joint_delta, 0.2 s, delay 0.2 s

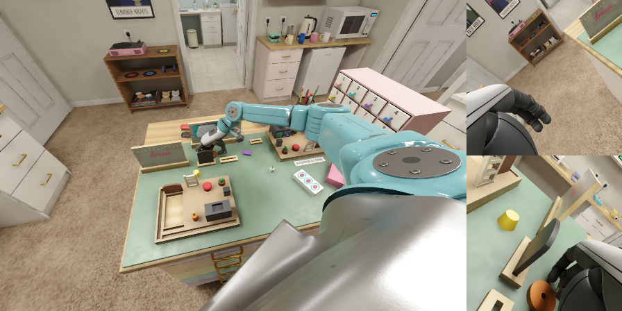R joints 61 54 -68 75 99 -49 -46, 546 -318 8, 0 0 -100, 61 79 0, 28, tips 16 17 107, 16 77 107, 6 44 74. L joints 114 85 -104 133 74 -58 33, 418 299 196, 0 -1 -100, -94 35 -1, 60, tips 15 -9 125, 24 -84 125, 7 -84 125. Torso joints 317. Base. Head -42 47. Camera 124 -53 533, 51 -46 -73, -67 -74 0

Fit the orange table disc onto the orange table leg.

R496496501493501503494496t501505500i501496501m500500500 L500499500499500500500499t500499500i500501500m500501500
